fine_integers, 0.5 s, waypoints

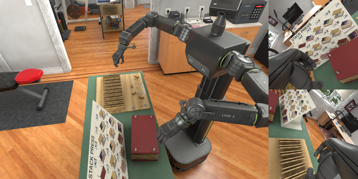R 526 -324 257, 0 0 -100, 90 43 0, 18, tips 13 18 90, 14 60 91, 5 36 62, -8 34 56, -18 33 50. L 542 306 266, 0 0 -100, -99 17 0, 34, tips 12 -16 104, 17 -62 106, 4 -62 105, -11 -63 102, -23 -65 92. Base. Camera 824 617 922, -29 -68 -68, -91 41 -2
52608,-32362,25719,16736,26554,-43,1774,1330,1805,9038,1408,6044,9102,517,3634,6235,-827,3397,5561,-1810,3321,5044,54172,30564,26574,20247,-23956,26,3429,1232,-1554,10428,1741,-6239,10557,373,-6247,10550,-1076,-6333,10207,-2268,-6538,9152,0,0,0

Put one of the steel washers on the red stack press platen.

52597,-32463,25702,16765,26595,-81,1788,1333,1786,9045,1356,6040,9140,514,3664,6244,-821,3373,5510,-1808,3291,5088,54162,30469,26615,20258,-23967,9,3497,1230,-1562,10428,1744,-6269,10552,372,-6311,10544,-1077,-6323,10204,-2273,-6570,9130,3750,9077,-665
